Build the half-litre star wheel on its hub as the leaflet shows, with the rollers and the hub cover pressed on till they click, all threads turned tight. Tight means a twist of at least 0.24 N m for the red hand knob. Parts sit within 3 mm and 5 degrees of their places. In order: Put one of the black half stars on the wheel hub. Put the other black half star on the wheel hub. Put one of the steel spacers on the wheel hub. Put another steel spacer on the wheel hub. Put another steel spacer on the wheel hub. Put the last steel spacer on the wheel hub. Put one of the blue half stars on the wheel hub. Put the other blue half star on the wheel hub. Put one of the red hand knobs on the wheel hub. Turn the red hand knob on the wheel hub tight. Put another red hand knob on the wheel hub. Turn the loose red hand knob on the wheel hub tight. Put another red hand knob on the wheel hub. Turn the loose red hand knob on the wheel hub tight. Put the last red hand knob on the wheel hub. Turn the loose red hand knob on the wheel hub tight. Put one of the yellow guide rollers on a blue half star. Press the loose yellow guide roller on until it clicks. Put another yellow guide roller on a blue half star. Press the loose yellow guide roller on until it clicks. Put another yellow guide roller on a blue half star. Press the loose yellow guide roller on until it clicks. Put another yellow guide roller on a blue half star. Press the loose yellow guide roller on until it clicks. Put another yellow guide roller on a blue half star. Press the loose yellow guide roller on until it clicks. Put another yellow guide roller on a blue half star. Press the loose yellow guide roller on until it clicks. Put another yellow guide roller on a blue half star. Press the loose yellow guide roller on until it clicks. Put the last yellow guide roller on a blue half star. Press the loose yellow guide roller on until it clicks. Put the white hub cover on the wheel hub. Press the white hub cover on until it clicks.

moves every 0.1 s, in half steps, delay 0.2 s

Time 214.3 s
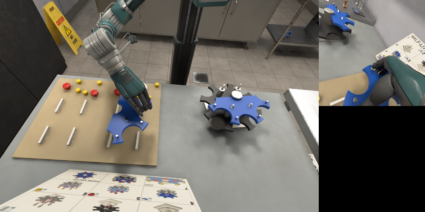C554 R489613341513599502573492432096t526472616i521592628m503582627r485585624l471612597e451590431

R605486538500432500500
R605486538500434500500
R607488539498434499500
R606488541498434499500e560522429
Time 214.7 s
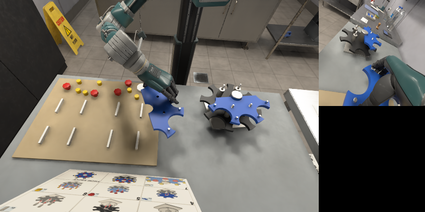C554 R510610349510599508596492474096t526472616i521592628m503582627r485585624l471612597e453589419

R606488541498434499500
R607488539501434498500e565506424
R605488538501434498500e553482418
R603490539498436499500e550466414
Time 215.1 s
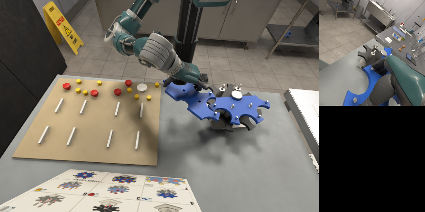C554 R531609357506599512598492520096t526472616i521592628m503582627r485585624l471612597e465593404

R602492541498436499500e556460415
R598494540500438500500e571466422
R587500536500446500500e570470435
R570506529499458497500e555470451
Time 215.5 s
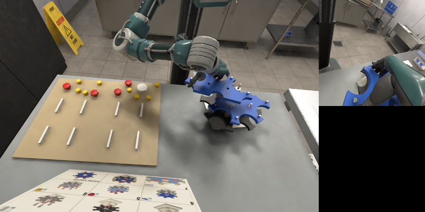C554 R552607364500599514577492563096t526472616i521592628m503582627r485585624l471612597e477587386

R544512519499474497500e533476470
R524516511501486498500e517488485
R509512505
hold
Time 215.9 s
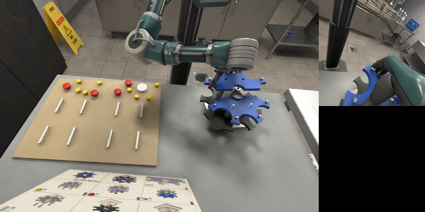C554 R567609370495599513554491584096t526472616i521592628m503582627r485585624l471612597e490581375

hold
R503498503498500499500
hold
R501502503499500497500
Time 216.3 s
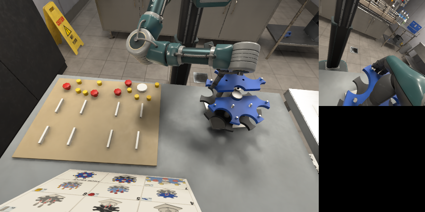C554 R568610370495599514552491585096t526472616i521592628m503582627r485585624l471612597e491581375

R502508501
R502512501499500497500
R504512501
R501510503
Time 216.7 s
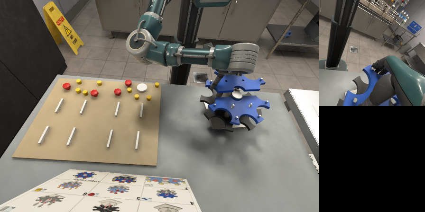C554 R568612370496599513552491585096t526472616i521592628m503582627r485585624l471612597e490581375

R501508503
R501508503
R503508503
R503508503
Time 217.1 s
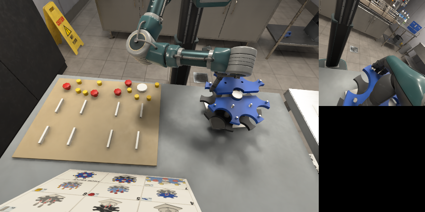C554 R568614370497599513552491585096t526472616i521592628m503582627r485585624l471612597e490582376

hold
hold
hold
hold
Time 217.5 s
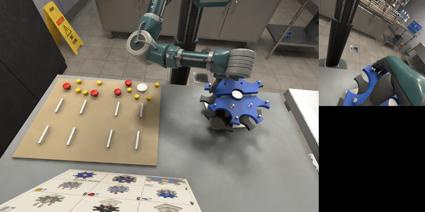C554 R568616370497599513552491585096t526472616i521592628m503582627r485585624l471612597e490583376

hold
hold
R501500503
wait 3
R501502503
R501506503
R501510503
R501510503
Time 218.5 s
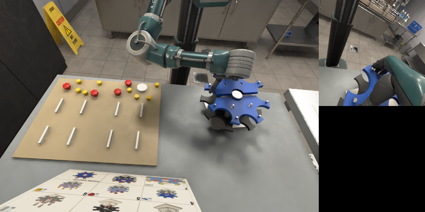C554 R568616370497599513552491585096t526472616i521592628m503582627r485585624l471612597e490583376

R503508503
R504506501
R504504501
hold
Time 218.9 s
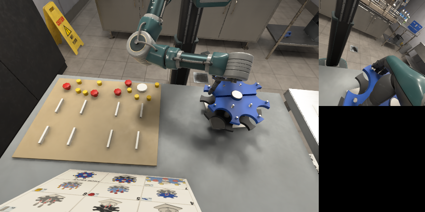C554 R568619370497599513552491585096t526472616i521592628m503582627r485585624l471612597e490584377

hold
R501498503
hold
R501502503
R501506503
R501508503
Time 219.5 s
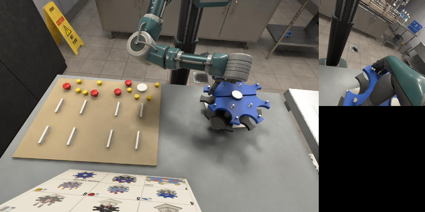C554 R568619370497599513552491585096t526472616i521592628m503582627r485585624l471612597e490584377

R502506501
hold
hold
Rt491506502i501484501m501485497r499484499
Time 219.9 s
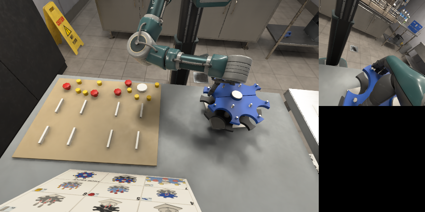C554 R568621370497599513552491585096t526472616i521592628m503582627r485585624l471612597e490585377

Rt497502501i501495501m500495499r500494500
R501500503t500499500i500501500m500501500r500501500
Rt498498499r500501500l500502499
R503498503t498498498i501500500m500501500r499501500l500503498
R503496503t497498498i501501500m500502500r499502500l500503498
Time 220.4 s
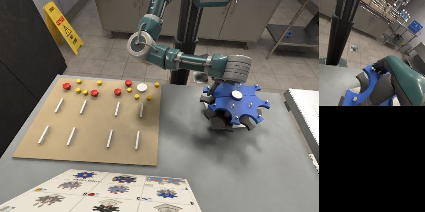C554 R568621370497599513551491585096t528472615i520594627m503584627r486587624l471612597e490585377

R501486503t497497496i501506497m500506499r499508500l500505496
R501472503t493494494i501518492m500516499r501520497l499508492
R501448503t492498496i501517492m501519498r501520495l500505494
R501432503t493502501m501520496r502518493l500504496
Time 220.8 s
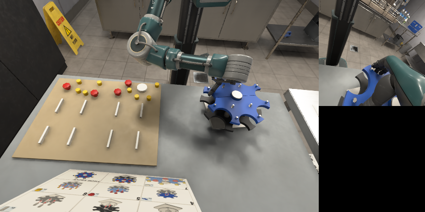C554 R568619370497599513552491585096t525467611i520597627m503589627r485593624l471617593e490584377

R501438503t495504503m501516494l501500500
R501458503t497505504i500502499l500499502
R500480504t498505503l501497503
Rt499505504i500501500l501496504
